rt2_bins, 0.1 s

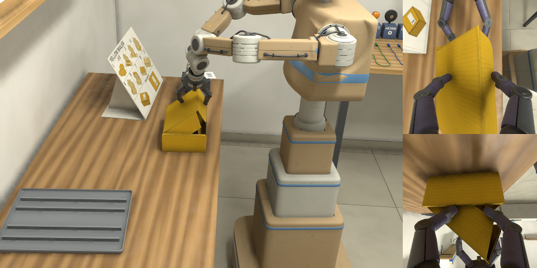R 478 -110 91, 9 76 -64, -99 16 5, 51, tips 0 -32 146, 0 35 147. L 471 -15 144, 4 -42 -90, -100 5 -6, 76, tips 0 49 146, 0 -43 147. Base. Camera 548 1854 1048, -5 -87 -49, -100 4 3

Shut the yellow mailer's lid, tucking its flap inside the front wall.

0 128 127 128 120 130 139 146 128 128 128 128 128 128 128 128 128 128 128 128 131 128 126 128 128 128 128 128 128 128
